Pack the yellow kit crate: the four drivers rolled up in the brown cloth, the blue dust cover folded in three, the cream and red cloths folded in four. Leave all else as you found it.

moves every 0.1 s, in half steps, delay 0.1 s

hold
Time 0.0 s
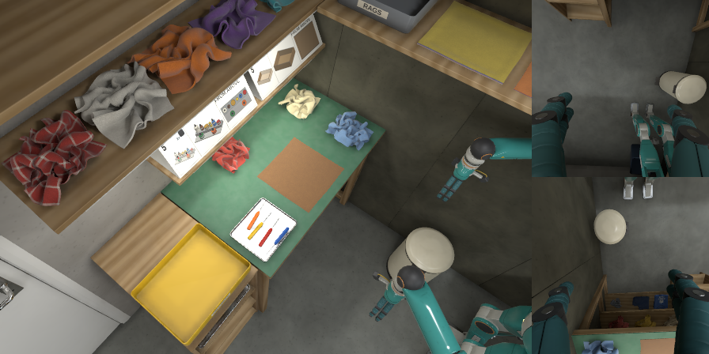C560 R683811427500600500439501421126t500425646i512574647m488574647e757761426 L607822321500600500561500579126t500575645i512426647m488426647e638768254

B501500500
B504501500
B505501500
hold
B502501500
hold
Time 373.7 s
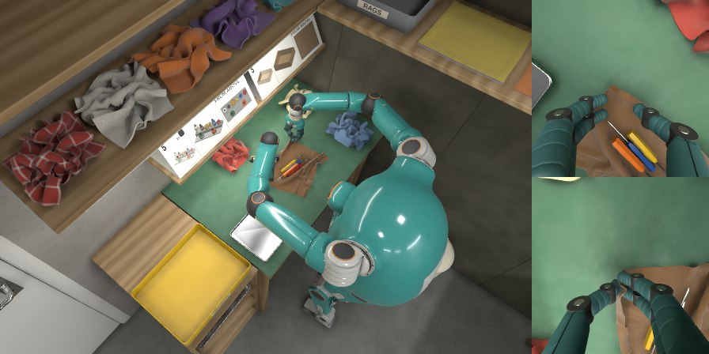C560 R538848508500600500583500444000t500496646i512504647m488507647e611785501 L508850459500600499497500600034t500526645i512475647m488475647e501780386

L502502501501536498500
L502500501501534498500
L500504500500532500500
L500510503500530500500
L501518506500526500500
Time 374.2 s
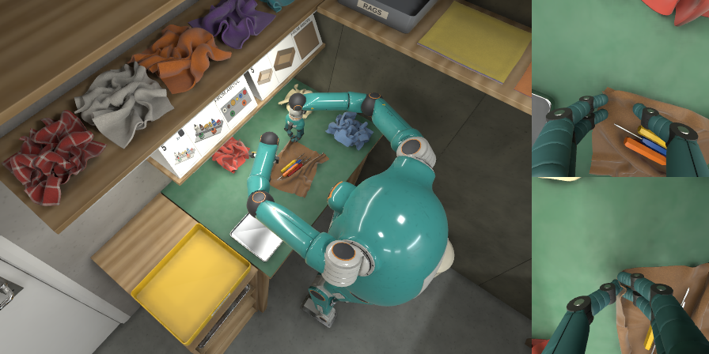C560 R538848508500600500583500444000t500496646i512504647m488507647e611785501 L508850459500600500529500596033t500526645i512475647m488475647e501780386

L500520503500516500500
L500516500500508500500
L500508500
hold
hold
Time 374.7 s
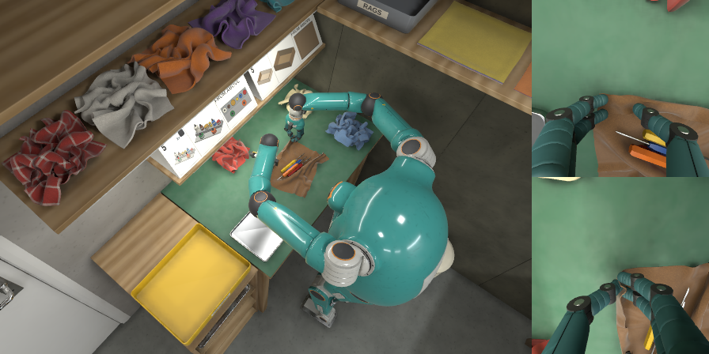C560 R538848508500600500583500444000t500496646i512504647m488507647e611785501 L509854460500600500540500592033t500526645i512475647m488475647e503781387

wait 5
L500502500
hold
L500502500
L500502500
L502502501t500498499i500502499m500503499
L500502503t500495499i500505499m500505499
L502502504t500495499
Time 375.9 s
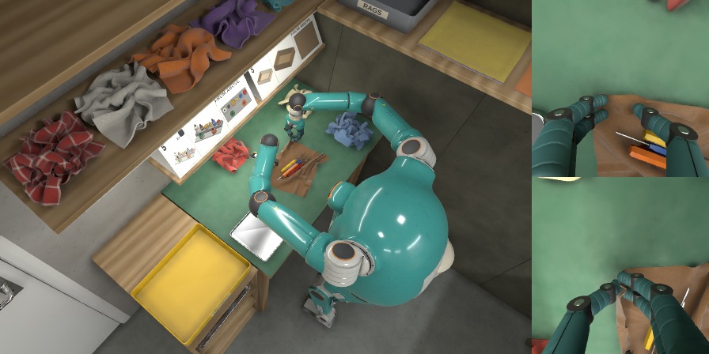C560 R538848508500600500583500444000t500496646i512504647m488507647e611785501 L509854460500600500539500592032t500525645i512476646m488476647e503781387

L502500504t500496499m500504499
L501500506t500497499i500504499m500503499
L501500506t500497499m500503499
L502500504t500498500
L502502504t500498500i500502500
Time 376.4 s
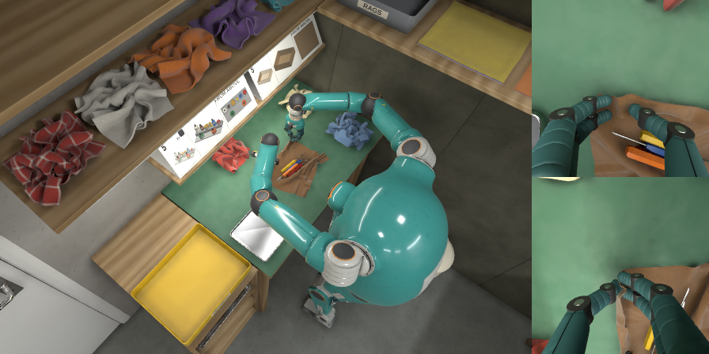C560 R538848508500600500583500444000t500496646i512504647m488507647e611785501 L509855461500600500539500592021t500520644i512481645m488482645e504782388

L502502504m500501500
L502502504i500502500m500502500
L502502504t500499500
L502502504t500499500i500502500
L502502504
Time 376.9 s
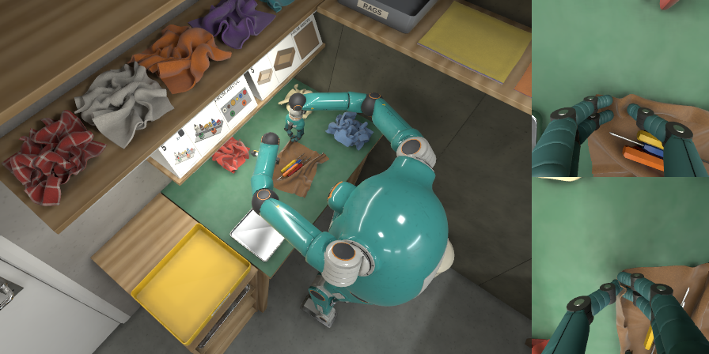C560 R538848508500600500583500444000t500496646i512504647m488507647e611785501 L510855462500600500539500592018t500518644i512482646m488484645e505782389

Lt500499500i500503500m500501500
Lt500499500
Lm500501500
Lt500499500m500501500
Lt500499500i500503500
Lm500501500
L500500500t500498500i500504499m500502500
Lt500498500
Lt500498500m500502500
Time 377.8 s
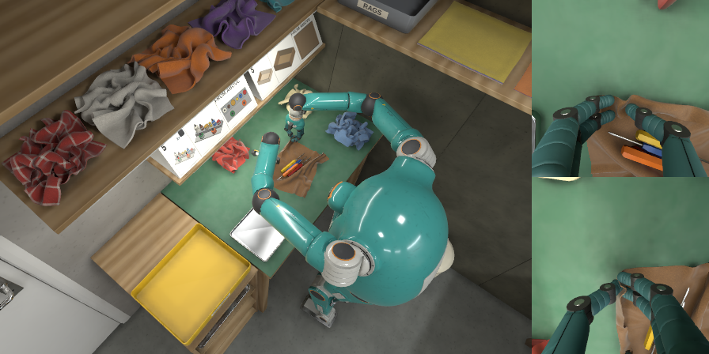C560 R538848508500600500583500444000t500496646i512504647m488507647e611785501 L510855462500600500540500592013t500515644i512484646m488486645e506782390

Lt500498500i500503500m500502500
Lt500498500
Li500503500m500502500
L500500500t500498500m500502500
Li500503500m500502500
Lt500498500m500502500
Lt500498500i500503500m500502500
Lt500497499i500504499m500502500
Lm500502500
Li500504499
Lt500497499i500504499m500503499
Lt500492497i500508497m500506497
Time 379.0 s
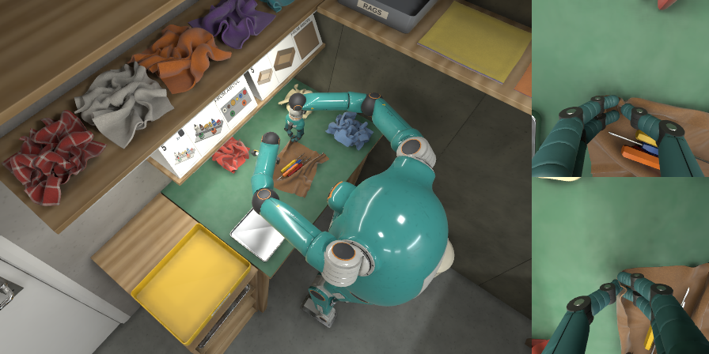C560 R538848508500600500583500444000t500496646i512504647m488507647e611785501 L510855462500600500539500592001t500509643i512490645m488492645e506782390

Lt500490496i500508497m500508497
Li500508497
hold
Li500507497
Lt500492496m500507497
Li500507497
hold
L500500500
L500496500500502500500
L498490499500504500500
L498488499502506501500
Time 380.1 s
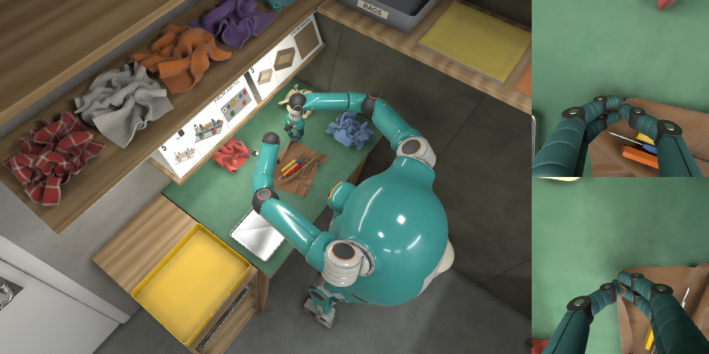C560 R538848508500600500583500444000t500496646i512504647m488507647e611785501 L510854462500600500540500592000t500507642i512493645m488494644e506781390

L498488499
L498490499500504500500
L500488500500506500500
L501488498
L500488497500504500500
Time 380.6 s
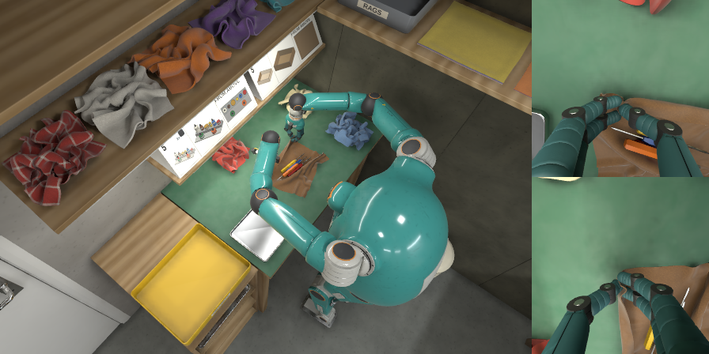C560 R538848508500600500583500444000t500496646i512504647m488507647e611785501 L510851462500600500544500590000t500507642i512493645m488494644e504780389

L497490498500504500500
L498494499
hold
hold
hold
R501498498502500501500 L500500500
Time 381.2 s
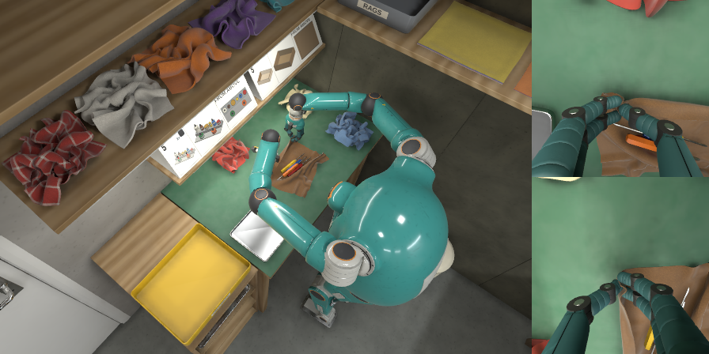C560 R538848508500600500583500444000t500496646i512504647m488507647e611785501 L509849462500600501547500589000t500507643i512493645m488494644e503778388

R504494498 L503496500499502502500
R507490497500502503500 L503494500500504503500
R505490496502502504500 L501494498
R505492496 L502494497502502501500
R506492495502502501500 L504494498
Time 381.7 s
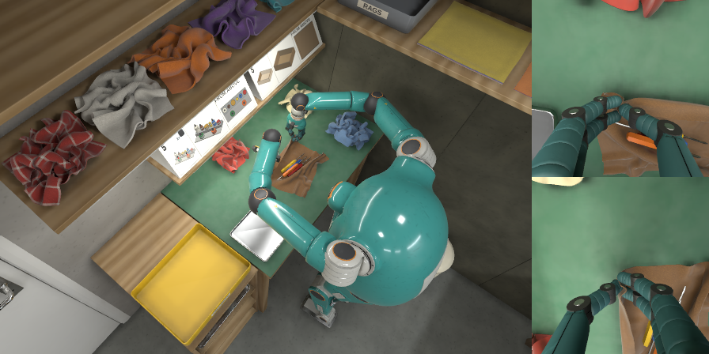C560 R539846507498600502583503444000t500496646i512504647m488507647e614784502 L510848462498600501548500588000t500507643i512493645m488494644e503778388

R506492495500502503500 L501494498502502501500
R505492496502502504500 L502494497
R505490496 L502494497500504503500
R506490495502502501500 L502496497
R506492495502502504500 L504496498
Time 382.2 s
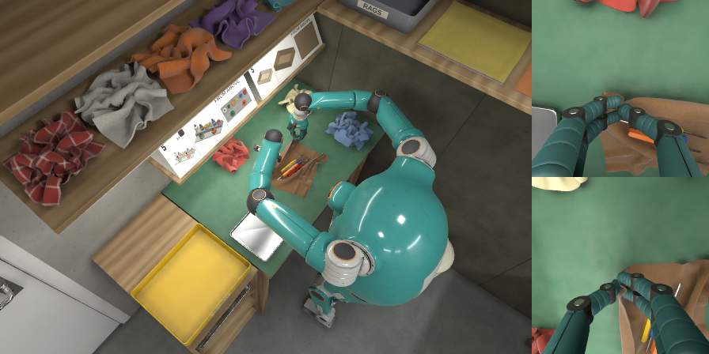C560 R540844506496600503582505442000t500496646i512504647m488507647e617783503 L511846461497600502550500586000t500507643i512493645m488494644e501777387

R508494496 L504494498502502501500
R507492493500502503500 L504494498502504501500
R507492493502502501500 L504496498
R508494496503502502500 L504496495500502503500
R508496496 L504494495500502503500
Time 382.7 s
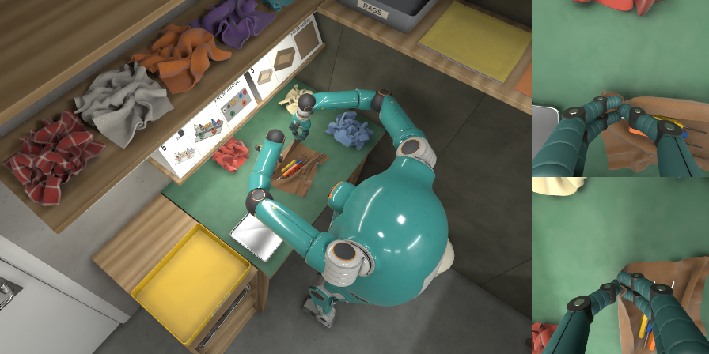C560 R542842504493600505580509441000t500496646i512504647m488507647e620782504 L512845460496600503552500585000t500507642i512493645m488494644e501776386

R507496493502502504500 L505496496502504501500
R507494493502502504500 L504496498502504501500
R509494494502502504500 L505496496
R509496494 L505496496500502503500
R510498493503502502500 L505498496500504503500
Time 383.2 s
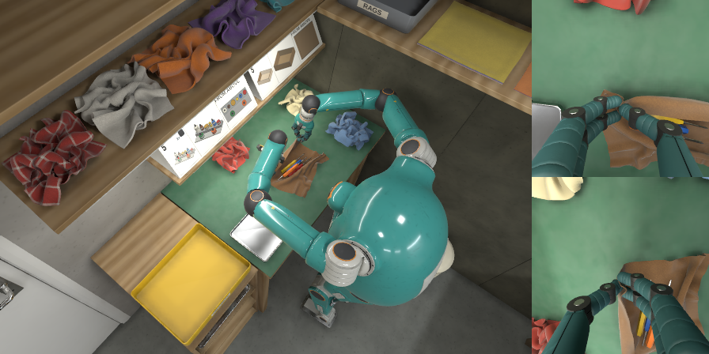C560 R544840503490599508579513440000t500496646i512504647m488507647e624782504 L513844459494600504555500584000t500507642i512494645m488495644e499775385

R510498493502502504500 L505498496502504501500
R510500493502502504500 L505498496503502502500
R507500493502502504500 L506500495502502504500
R507500493502502504500 L506500495500504503500
R510498493502502504500 L505498496
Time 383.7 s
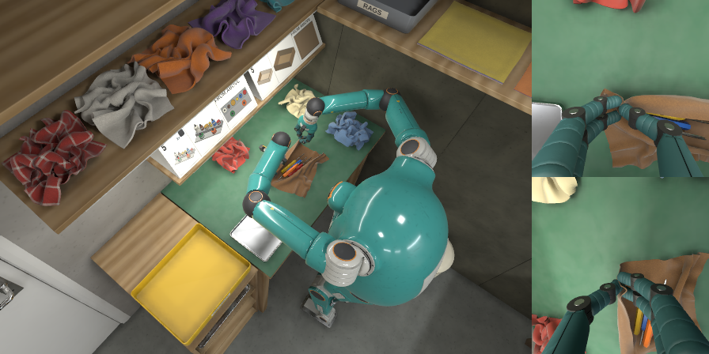C560 R547840501486599510577517439000t500496646i512504647m488507647e628782505 L514844458492599506557500582000t500507642i512494645m488495644e498775384

R510500493502502504500 L505498496502502501500
R510500493502500504500 L506498495500504503500
R509500494503500502500 L506500495500504503500
R509500494503502502500 L506500495
R510500493502502504500 L506500495502502501500
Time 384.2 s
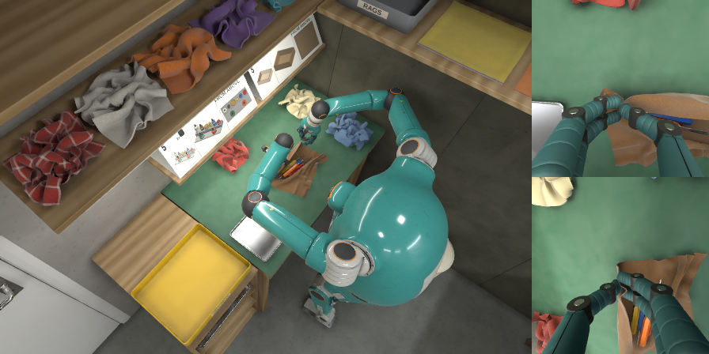C560 R549840499483598513576521439000t500496646i512504647m488507647e632781505 L516843457490599507560500580000t500507642i512494645m488495644e498774383

R510498493502502504500 L506500495502504501500
R510498493502502504500 L505498496500504503500
R509500494 L506498495500502503500
R507500493502500504500 L508498496500502503500
R507500493 L506500495502502501500
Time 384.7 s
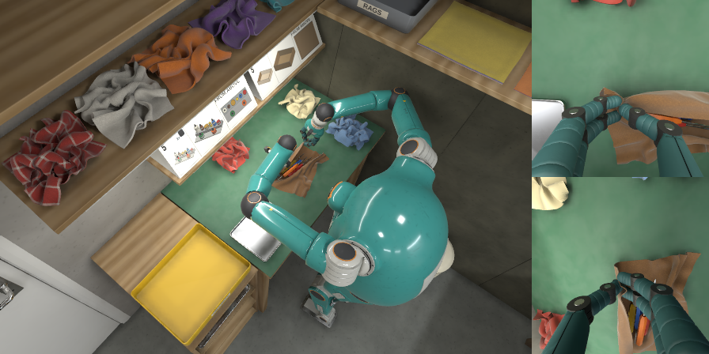C560 R552840497480597515574525438000t500496646i512504647m488507647e636781505 L518843456488599508562501579000t500507642i512494645m488495644e497774383

R510500493502502504500 L506500495502502501500
R510500493502502504500 L505500496500502503500
R510500493503502502500 L508500496502504504500
R509500494503502502500 L508500496
R510502493502502504500 L506500495502502501500
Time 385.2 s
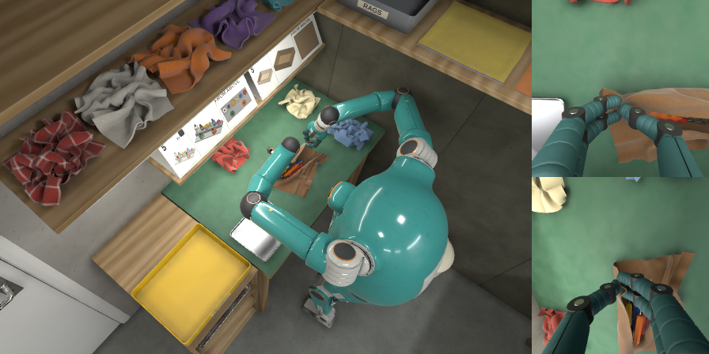C560 R554839495477596518573529438000t500496646i512504647m488507647e639781505 L519843454486598510564501577000t500507642i512494645m488495644e496774382

R510500493502500504500 L506500495500504503500
R509500491502500504500 L506500495500504503500
R507500493502502504500 L506500495
R509502494502502504500 L506500495502502501500
R510502493502502504500 L505500496500504503500
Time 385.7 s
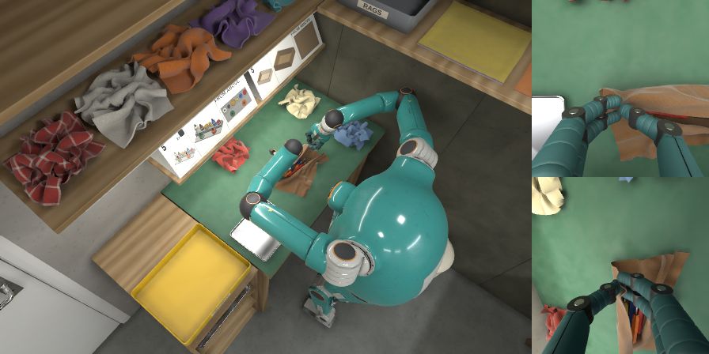C560 R557840493474594520571533437000t500496646i512504647m488507647e642780505 L521843453485598511566501576000t500507642i512494645m488495644e496774381

R510500493504502505500 L506500495500504503500
R509502494504502505500 L508502496
R509504494 L505504496502502501500
R507506493500500503500 L505504496
R507506493502500504500 L505504496500500503500
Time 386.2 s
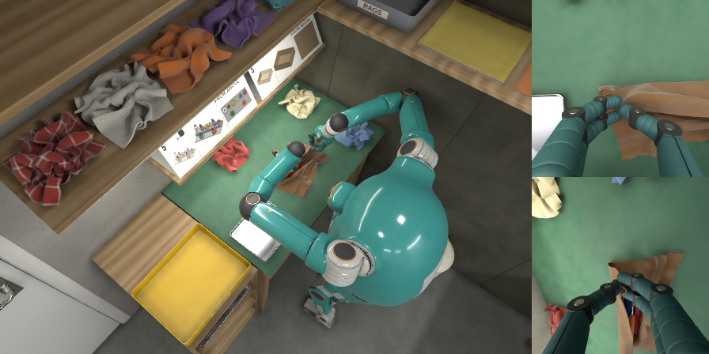C560 R559840491471593522569537437000t500496646i512504647m488507647e646781504 L523843452483598513568502574000t500507642i512494645m488495644e496774381

R509506494502502504500 L505504496500500503500
R509506494502502504500 L505504496502502501500
R506506495 L505504496
R506508495503500502500 L505506496
R506510495 L504506498500502503500
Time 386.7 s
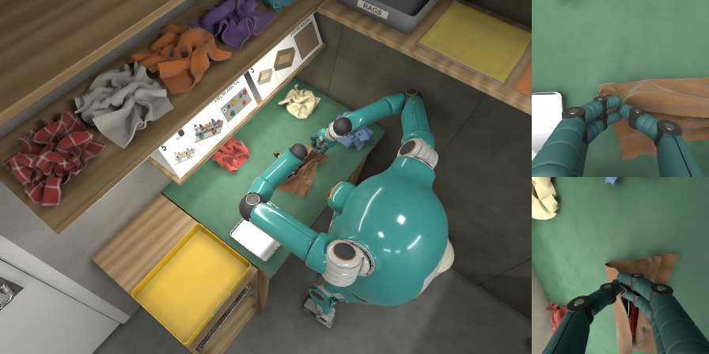C560 R561842490468591524567540438000t500496646i512504647m488507647e648781503 L524844451482597514568502573000t500507642i512494645m488495644e495774381

R506510495502502504500 L504506498
R506508495 L505504496
R506508495502500504500 L505506496500502500500
R505510496502500504500 L502506497
R505510496502502504500 L504508498500502503500
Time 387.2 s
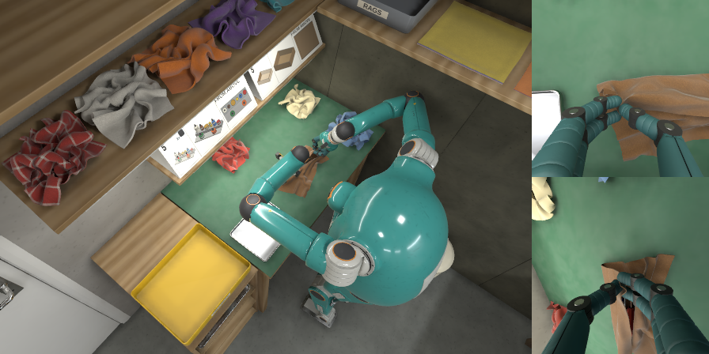C560 R563844488465590527565544438000t500496646i512504647m488507647e651783503 L525846450481597515569503572000t500507642i512494645m488495644e496775381

R505510496502502504500 L504508498
R506510495502500504500e507502497 L504508498502502501500
R506510495503500502500e504500498 L504506498
R505510496 L502508497
R504510498 L504508498
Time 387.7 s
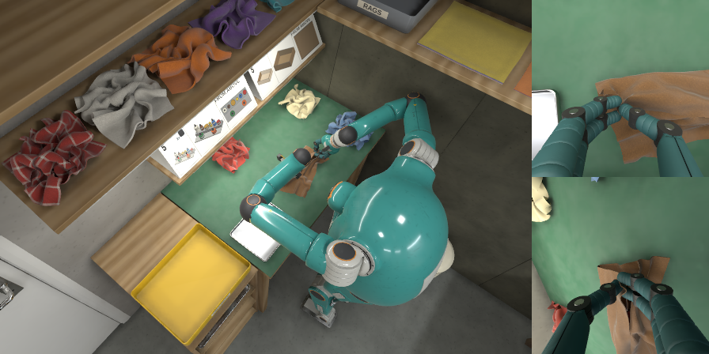C560 R564847487463588529563547438000t500496646i512504647m488507647e652784502 L526848450480597516570503571000t500507642i512494645m488495644e496776381

R504512498 L504510498
R502510497 L504506498
R504510495 L504508498
R504510498 L503508500
R504512498 L501508498
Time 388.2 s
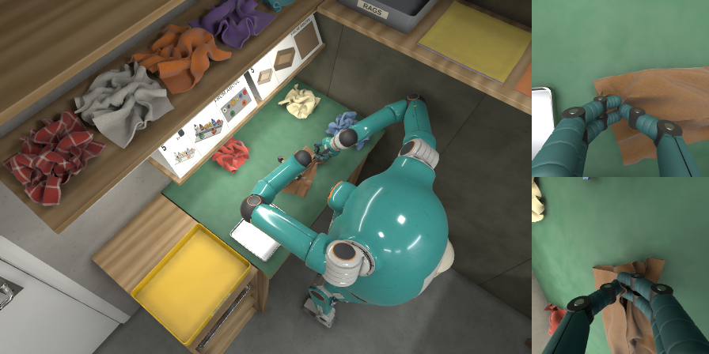C560 R565850486463588529563547438000t500496646i512504647m488507647e653786501 L527850449480597516570503571000t500507642i512494645m488495644e496777381

R501512498 L501510498
hold
hold
R502500501
hold
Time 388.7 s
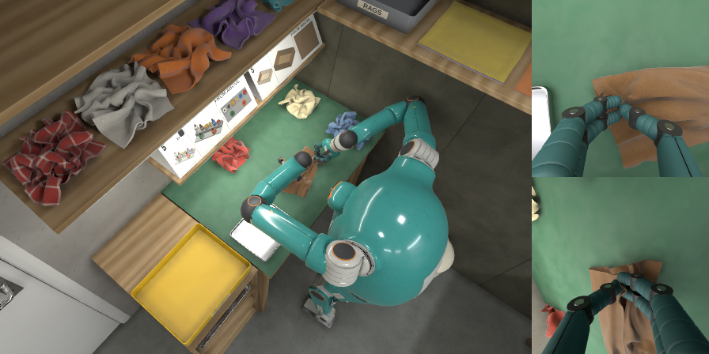C560 R565852486463588529563547438000t500496646i512504647m488507647e653787501 L527852449480597516570503571000t500507642i512494645m488495644e497778381

hold
hold
R495504504495502496500 L497504500499500502500
R490506507493502493500 L496506502
R491504506495500494500 L497506500502500501500
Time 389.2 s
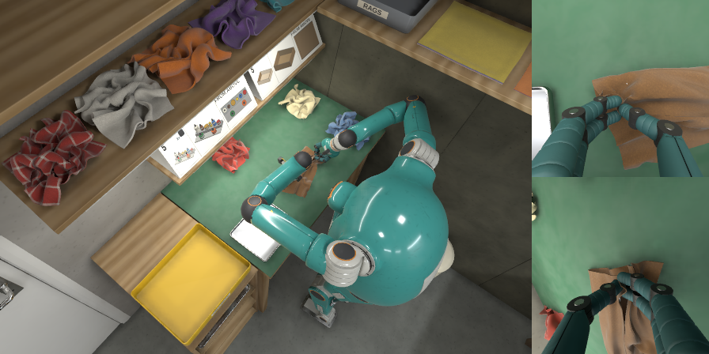C560 R565852487465589527564545437000t500496646i512504647m488507647e653787501 L527852449479597515570504571000t500507642i512494645m488495644e497778381

hold
L500500500
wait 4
Rt500514492i500490495m500488495 Lt500493497i500506498m500506498
Rt500505496i500497497m500495497 Lt500499500i500501500m500500499
Rt500492498i500508499m500505499 Lt500507502i500493501m500492501
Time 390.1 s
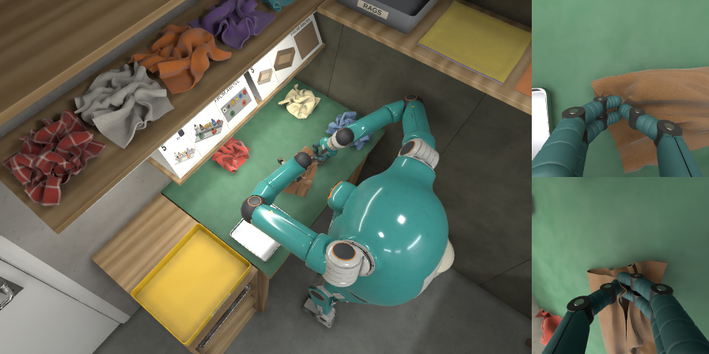C560 R564853487466590526565542436000t500496646i512504647m488507647e651787501 L527853449479596516570503571000t500507643i512494645m488495644e497779381

Rt500486500i500513500m500510500 Lt500511503i500490502m500489502
Rt500485500i500514501m500511500 Lt500512503i500489502m500489503
Ri500513502m500510501 Lt500507501i500494501
Rt500497500i500512501m500506500 Lm500497500
Ri500509501
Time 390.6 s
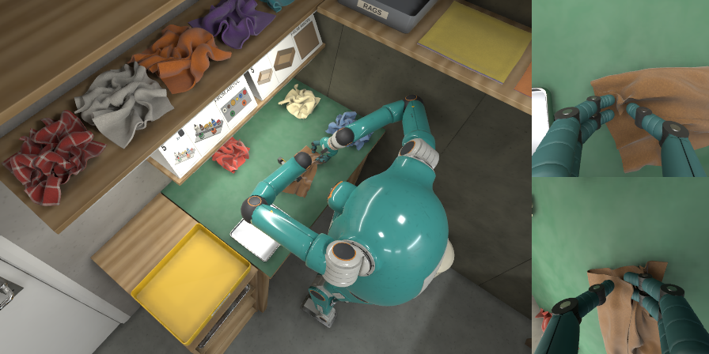C560 R564852487466590526565542436016t500482645i512514646m488515646e651787501 L527853449479596516570503571017t500518646i512484647m488484647e497779381

Rm500503500
Ri500504501
hold
Ri500503502m500501501
Ri500502502m500500501
R500498500500498497500t500502499i500502500m500499500 L500496500i500499500
R500490500501492496500t500499500i500500501m500499500 L498490499498498499500
R502480501501484491500t500498500i500501500m500501500 L497480498498498496500t500502500i500498500m500498500
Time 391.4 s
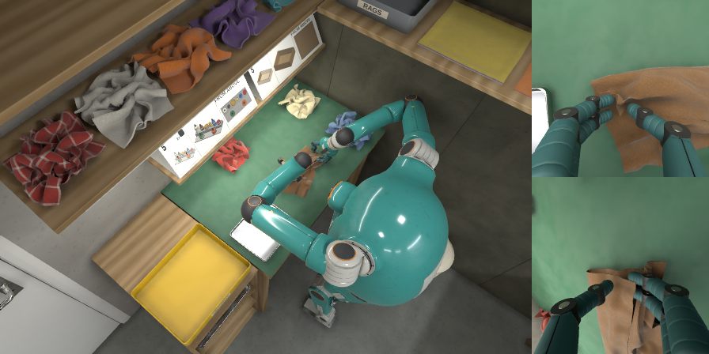C560 R564852487467591526565542437020t500482645i512519647m488518647e651787501 L527852449479596516570503571018t500518645i512483647m488483646e497779381

R502472501501478486500i500499500 L500472497498496496500
R499470502500472483500t500497500i500501500m500502500 L502470497496496495500t500503500i500497500m500497500
R500476500500470483500 L502476497496496495500i500498500
R502482501501470486500t500498500m500502500 L502484497497496493500i500498500
R502490501501468488500 L505492496497496493500
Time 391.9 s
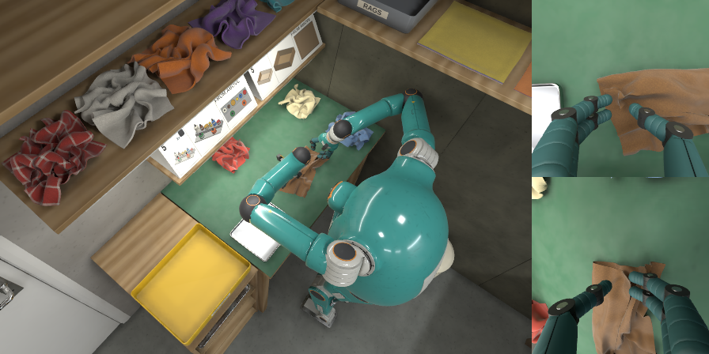C560 R565846487474594520582533453024t500479645i512520647m488520647e648780504 L527846448482598513568503573023t500521645i512480647m488480646e496775380

R503496500500466490500t500499500i500501500 L505496496496498495500t500501500i500499500m500499500
R501498498500466490500m500501500 L507498497495498496500
R501496498500466490500t500499500i500501500m500501500 L510498497496498495500t500502500i500499500m500498500
R503496500499466492500t500499500i500501500 L511498495496498495500i500499500
R504496498499466492500t500498500i500501500m500501500 L512498494496498495500i500498500
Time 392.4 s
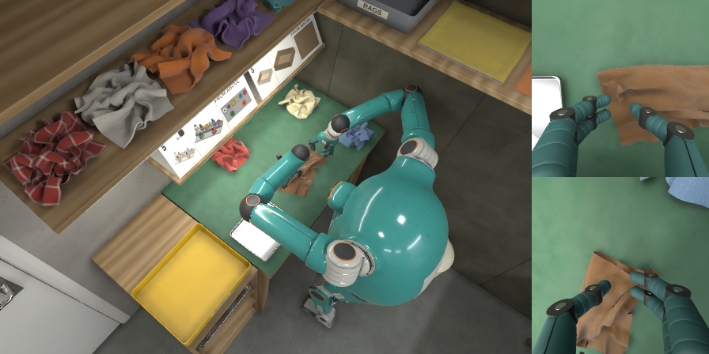C560 R565844487479597512595523481026t500478645i512521647m488521647e647776505 L529844447487599509566501575026t500522645i512479647m488479646e496775380

R505498496500466490500i500501500m500501500 L514496495498498496500
R505498496501466491500i500502500m500502500 L517498493496498495500t500501500m500499500
R505498496500468493500i500501500e492486504 L517498493496498495500
R506498495499468492500t500499500i500502500 L517498493496498495500t500501500i500499500m500498500
R506498495500466490500 L520498492496498495500
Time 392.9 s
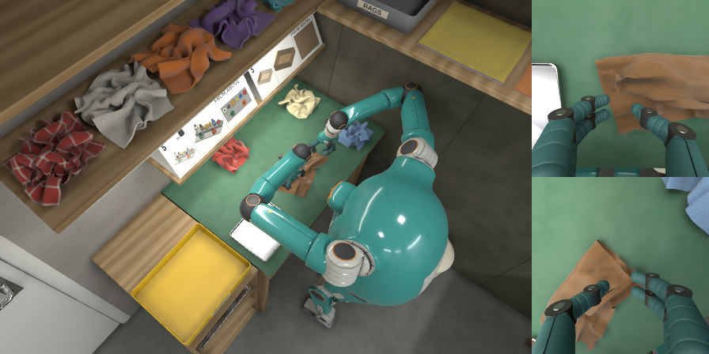C560 R567844486484598506598515513030t500476645i512523647m488523647e646773505 L533844445492599506565501576029t500524645i512477647m488477646e496776381

R505496496501466491500t500498500m500501500 L520496492498498496500t500501500i500498500
R506498495500466490500t500499500 L521498491498496496500i500499500
R507500493500466490500t500499500i500501500m500502500 L524500490496496495500t500502500i500498500m500499500
R507500493499466492500t500499500m500501500 L524500490496498495500i500499500
R507498493499466492500i500501500m500501500 L524500490496498495500i500499500m500499500
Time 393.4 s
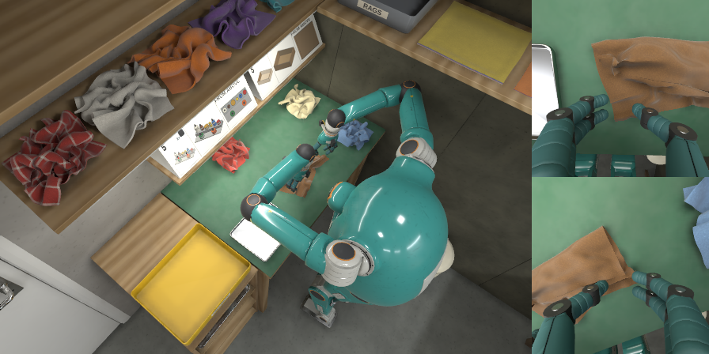C560 R569843484492600502590507543033t500475645i512524647m488524647e643772506 L539843443496600503562500578032t500525645i512476647m488476646e497777382

R507498493500466490500t500499500m500501500 L524498490496498495500m500499500
R507500493500470490500t500499500i500501500 L521500491495498496500t500501500i500499500m500499500
R506500495500476493500 L517500493497498498500
R504500498500484497500 L514500495
hold
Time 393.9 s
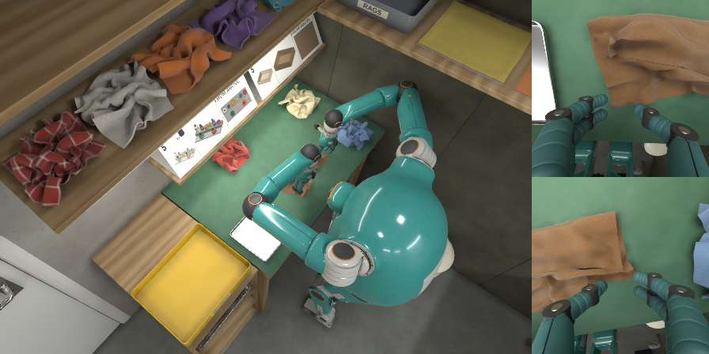C560 R571843482499600500574500567035t500473645i512525647m488526647e641772506 L545843440499600500561501579035t500527645i512474647m488475646e498778383

hold
hold
R501502498 L500502500
R501506496 L503506500501498498500
R500508493501502498500 L504508501
R500508493 L504508501498496499500
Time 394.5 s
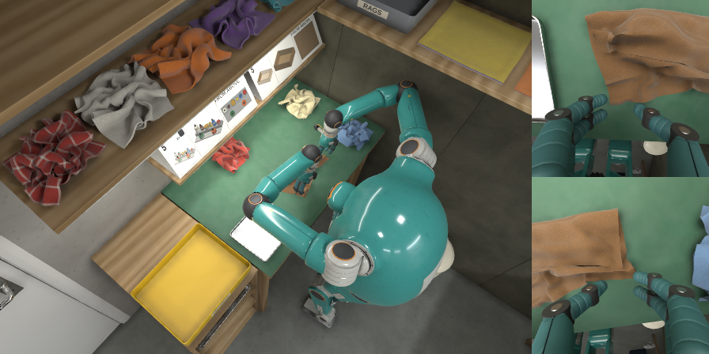C560 R571844482500600500572500569036t500473645i512526647m488526647e641772506 L546844440500600500561500580036t500527645i512474647m488474646e498778383

R500508493500504500500 L506508502
R502510494 L506510502500496500500
R502510494500502500500 L506510502
R500510493500502500500 L507508500500498500500
R500510493500504500500 L507508500500496500500
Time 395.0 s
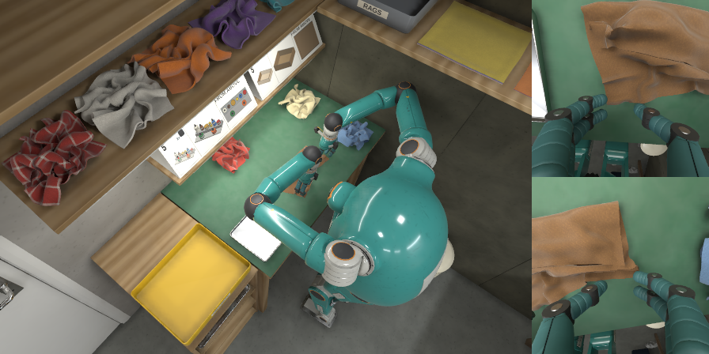C560 R572846480500600500574500568036t500473645i512526647m488526647e640774506 L547846440500600500558500581036t500527645i512474647m488474646e499780384

R502510494500504500500 L506510502500494500500
R502510494500504500500 L503512502
R501510496500504500500 L504512501500496500500
R501510496500504500500 L504510501500494500500
R501510496 L504510501
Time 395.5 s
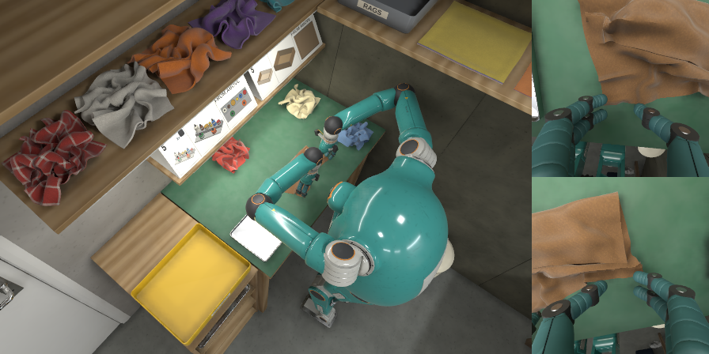C560 R572849478500600500576500565036t500473645i512526647m488526647e639776506 L549849441500600500555500584036t500527645i512474647m488474646e501782385

R501510498500502500500 L504510501500498500500
R500510500 L504510501
R500510500 L502510501500498500500
R500510500 L502512501
R500510500 L502512501500498500500
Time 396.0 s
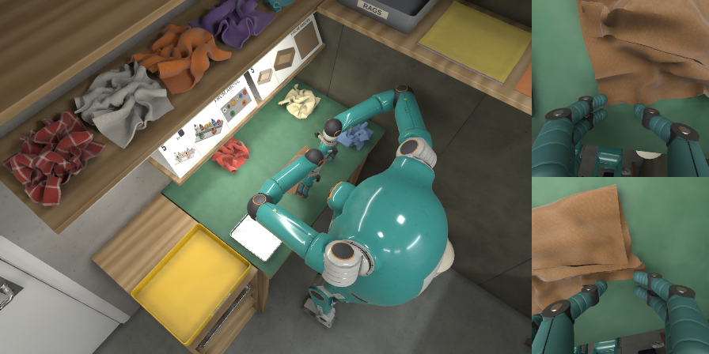C560 R572852478500600500577500564036t500473645i512526647m488526647e639778506 L550851441500600499553500585036t500527645i512474647m488474646e502784385

R500510500 L501512498
R500510500 L501512498500498500500
R500508500
hold
L500500500
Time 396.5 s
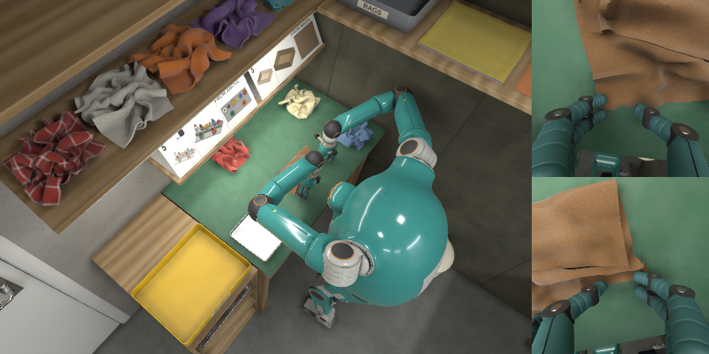C560 R572854478500600500577500564036t500473645i512526647m488526647e639779505 L550854441500600499551500586036t500527645i512474647m488474646e502785385

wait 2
Ri500501499
R500502500
hold
R500502500
R503502500i500500501
R506504495
R511504491
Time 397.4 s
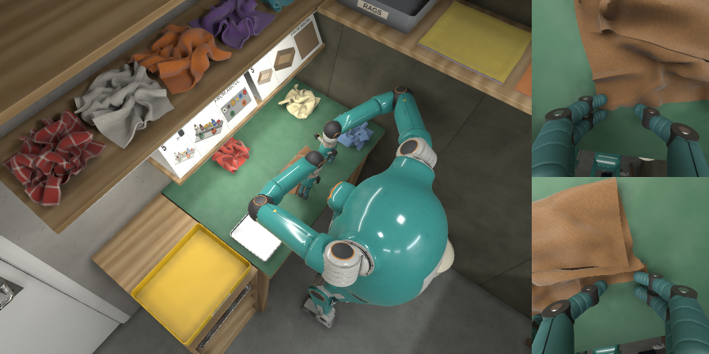C560 R572854478500600500577500564036t500473645i512526646m488526647e639779505 L550854441500600499551500586036t500527645i512474647m488474646e502785385

R515504489i500501501
R518504486m500501500
R519502484
R521502485i500503501
R519504487
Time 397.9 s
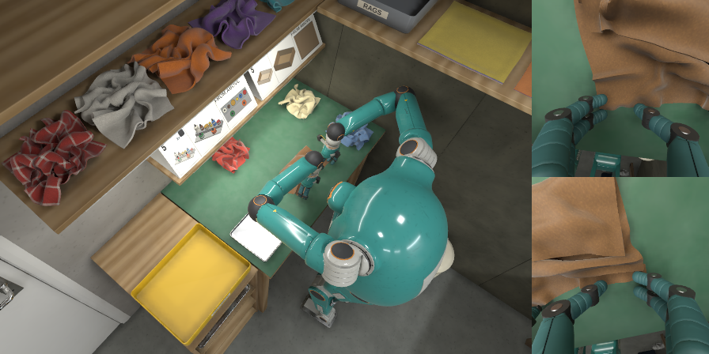C560 R575854475500600500577500564035t500473645i512525646m488526647e641779505 L550855441500600499551500586036t500527645i512474647m488474646e502785385

R518504486
R517502487i500504501
R515502489
R511502491
R507502493
